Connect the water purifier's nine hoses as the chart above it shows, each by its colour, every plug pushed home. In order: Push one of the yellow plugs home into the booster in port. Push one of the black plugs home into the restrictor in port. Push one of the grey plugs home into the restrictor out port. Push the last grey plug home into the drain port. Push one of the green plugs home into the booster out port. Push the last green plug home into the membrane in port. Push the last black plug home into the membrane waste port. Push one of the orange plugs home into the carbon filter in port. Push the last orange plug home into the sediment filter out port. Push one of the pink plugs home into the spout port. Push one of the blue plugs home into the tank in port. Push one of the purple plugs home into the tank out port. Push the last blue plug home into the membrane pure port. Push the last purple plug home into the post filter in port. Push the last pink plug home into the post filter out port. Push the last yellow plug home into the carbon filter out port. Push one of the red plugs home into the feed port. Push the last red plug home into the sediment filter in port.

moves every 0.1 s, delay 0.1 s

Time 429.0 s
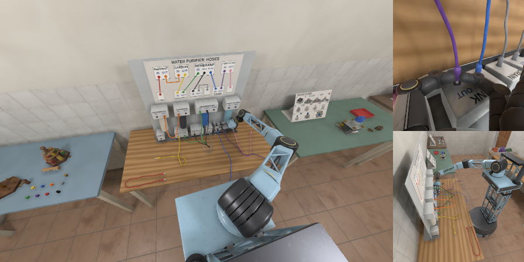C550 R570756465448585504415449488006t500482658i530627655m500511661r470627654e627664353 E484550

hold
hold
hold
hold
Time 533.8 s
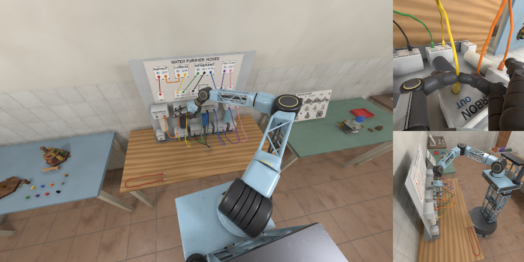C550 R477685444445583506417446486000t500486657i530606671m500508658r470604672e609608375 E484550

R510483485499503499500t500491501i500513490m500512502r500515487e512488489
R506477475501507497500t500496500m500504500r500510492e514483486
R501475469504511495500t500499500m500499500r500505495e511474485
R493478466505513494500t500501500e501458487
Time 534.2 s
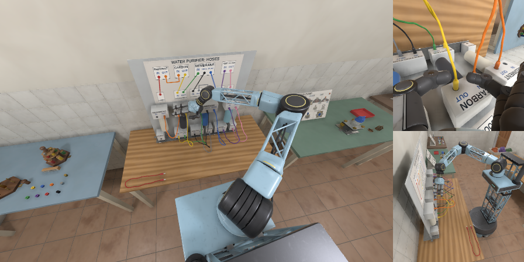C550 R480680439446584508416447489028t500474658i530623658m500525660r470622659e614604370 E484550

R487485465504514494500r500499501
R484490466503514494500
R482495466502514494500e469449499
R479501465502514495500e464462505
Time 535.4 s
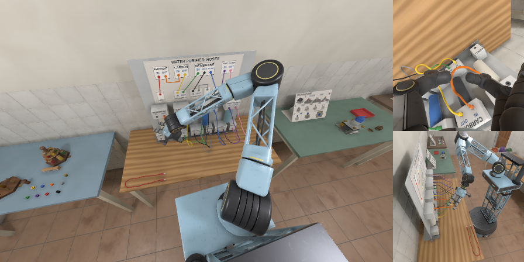C550 R453687392480590539418463544026t500474658i530625657m500524660r470625657e569572381 E484550

R475537474498516497500e437530521
R476539476498518497500e437533517
R478544476497521497500e437539514
R479549477496524496500e437545511
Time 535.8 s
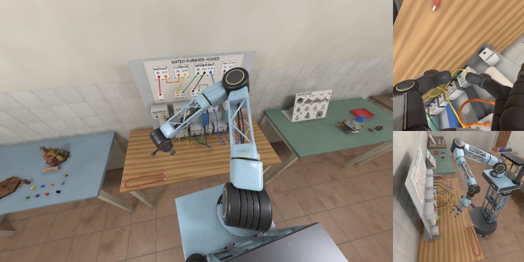C550 R443703381494592540431467564026t500474658i530625657m500524660r470625657e542585391 E484550

R480552479495527496500e443551508
R483553480494530496500e450555504
R487554480492532496500e460556501
R488554481491532496500e469555499
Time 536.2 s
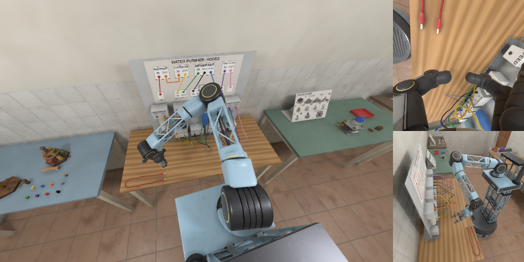C550 R435722373511594533457475587026t500474658i530625657m500524660r470625657e517607395 E484550

R489553482492531497500e480555499
R491550484492528498500e490552498
R495543489494521499500e497542498
R497533494497511500500e497530497
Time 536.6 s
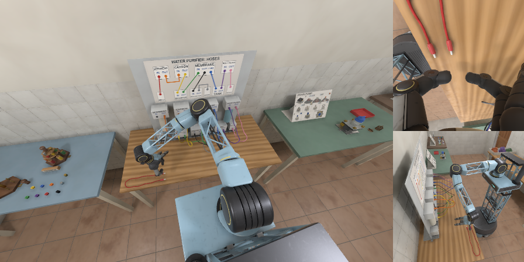C550 R430748363528596508507490599026t500474658i530625657m500524660r470625657e507631394 E484550

R499521497499504501500
R500508499
hold
R500499500
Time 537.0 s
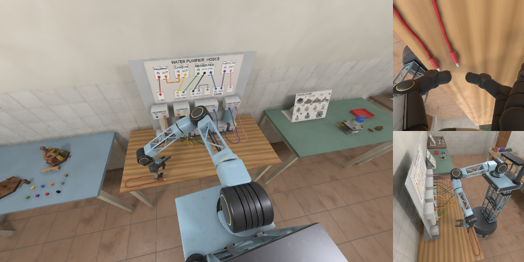C550 R429759361529596502518493598026t500474658i530625657m500524660r470625657e506640393 E484550

hold
R495503499500497500500m500498499
R488509498500493500500t500502499i500498502m500495498r500496503
R484513496500490499500t500500499i500499500m500499500r500499500
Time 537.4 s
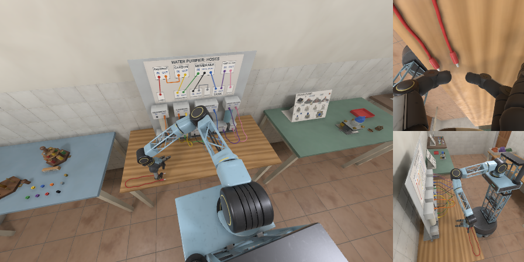C550 R428759361528596502516493598026t500474658i530625657m500524660r470625657e505640393 E484550

R483514496500490499500t500501500i500500499r500501499
R488514497500492500500e484512493
R495514499500495500500i500505496
R501513499500497500500i500505496
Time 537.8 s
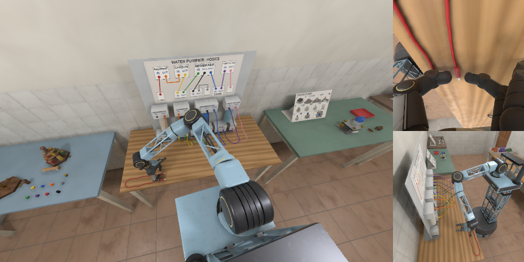C550 R422765360529595506502493600024t500475658i530620661m500522660r470624657e497643390 E484550

R503512500
R503509500
hold
Rt500499501
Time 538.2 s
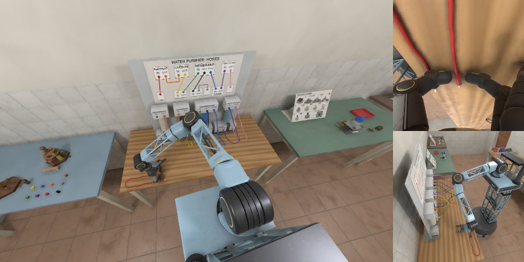C550 R422770360529595506499494600023t500476657i530624657m500522660r470625657e495646389 E484550

hold
hold
R502502500
R501500500
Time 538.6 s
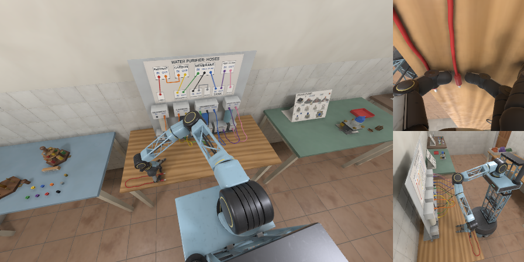C550 R422770360529596505500494600023t500475657i530625657m500522660r470625657e496646389 E484550

R501499500
R502499499501501500500t500499501
R503500500
R502503500
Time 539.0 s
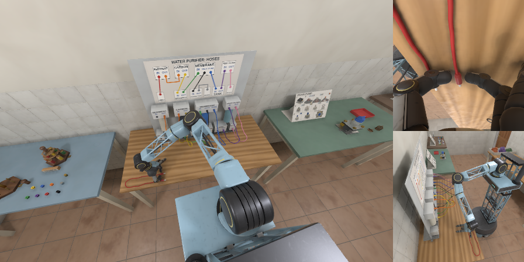C550 R422769360529596506501494600024t500475658i530625657m500522660r470625657e496645389 E484550

R501504500e499504499
Re499504499
hold
hold
